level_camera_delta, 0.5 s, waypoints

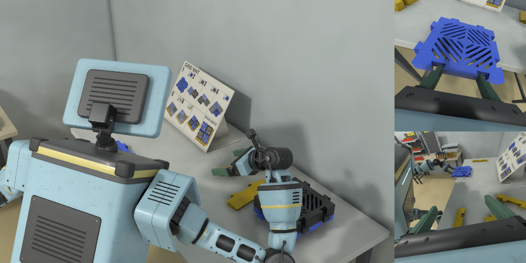R 73 889 1294, -68 45 58, 62 -6 78, 110. L -503 1163 1681, 67 58 46, 56 1 -83, 78. Base. Camera 1978, -1 51 86, 100 3 0

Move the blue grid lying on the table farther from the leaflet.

R500500500 L500500500500500499510 B500500500
